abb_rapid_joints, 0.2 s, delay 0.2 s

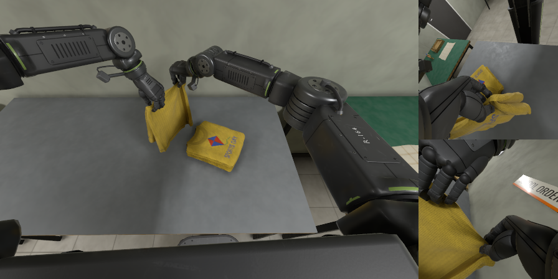R joints 81 11 -86 61 83 -31 -11, 671 91 288, 27 22 -94, 49 81 33, 0, tips 14 32 104, 18 45 106, 3 44 106, -11 38 102, -23 40 92. L joints 107 35 -116 81 125 -70 -82, 552 174 288, 18 26 -95, 39 86 32, 2, tips 11 -36 103, 21 -51 105, 3 -50 104, -11 -48 103, -23 -48 91. Torso joints 825. Base. Head -3 55. Camera 128 -2 684, 57 -3 -82, -5 -100 0
T_ROB_R: MoveAbsJ [81.1,10.8,-85.7,61.4,83.4,-31.4,-10.6], vmax, fine, tool0;
T_ROB_R: g_MoveTo 0.1;
T_ROB_R: Set_thumb [14.2,31.7,104.4];
T_ROB_R: Set_index [18.4,44.7,106.3];
T_ROB_R: Set_middle [3.4,44.0,106.2];
T_ROB_R: Set_ring [-10.7,38.0,102.0];
T_ROB_R: Set_little [-23.3,40.0,92.1];
T_ROB_L: MoveAbsJ [106.7,35.4,-116.3,80.5,124.7,-69.5,-81.5], vmax, fine, tool0;
T_ROB_L: g_MoveTo 2.3;
T_ROB_L: Set_thumb [11.3,-35.7,102.5];
T_ROB_L: Set_index [20.5,-50.8,104.7];
T_ROB_L: Set_middle [2.7,-50.4,103.9];
T_ROB_L: Set_ring [-10.6,-47.9,102.8];
T_ROB_L: Set_little [-23.2,-47.8,91.2];
Set_torso [824.7];
Set_base [0.0,0.0,0.0];
Set_head [-3.1,55.0];

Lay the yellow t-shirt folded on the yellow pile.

T_ROB_R: MoveAbsJ [78.6,6.7,-80.3,50.4,93.2,-34.6,-31.6], vmax, fine, tool0;
T_ROB_R: g_MoveTo 0.0;
T_ROB_R: Set_thumb [18.8,71.2,78.8];
T_ROB_R: Set_index [14.6,17.0,90.8];
T_ROB_R: Set_middle [4.2,30.8,98.7];
T_ROB_R: Set_ring [-10.7,37.7,101.8];
T_ROB_R: Set_little [-23.2,40.0,92.1];
T_ROB_L: MoveAbsJ [104.8,32.1,-116.0,76.3,125.0,-68.2,-78.1], vmax, fine, tool0;
T_ROB_L: g_MoveTo 0.0;
T_ROB_L: Set_thumb [18.9,-68.8,80.4];
T_ROB_L: Set_index [16.7,-30.3,95.4];
T_ROB_L: Set_middle [3.5,-41.4,99.8];
T_ROB_L: Set_ring [-10.2,-46.8,101.8];
T_ROB_L: Set_little [-23.1,-47.8,91.3];
Set_base [0.0,0.1,0.0];
